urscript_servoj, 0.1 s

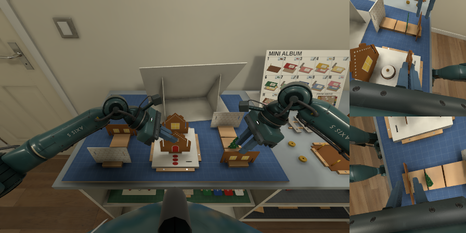R joints 40 55 -36 116 -95 97 -42, 392 -222 106, -4 33 -94, 100 0 -4, 24. L joints 50 38 -57 110 -92 63 -34, 418 5 116, 0 -75 -66, -100 0 0, 2. Torso joints 368. Base. Head 0 43. Camera 112 0 501, 73 0 -68, 0 -100 0
servoj([0.7012, 0.9643, -0.6312, 2.0213, -1.6547, 1.6883, -0.7321]) # right
rq_move(199) # right
servoj([0.8732, 0.6551, -1.0002, 1.9117, -1.6076, 1.0909, -0.5945]) # left
rq_move(250) # left
set_torso([0.368])
set_base([0.000, 0.000, 0.0000])
set_head([0.0003, 0.7500])

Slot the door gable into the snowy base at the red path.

servoj([0.8651, 0.6539, -1.0038, 1.9044, -1.6087, 1.0862, -0.6030]) # left
rq_move(255) # left
set_head([0.0025, 0.7491])
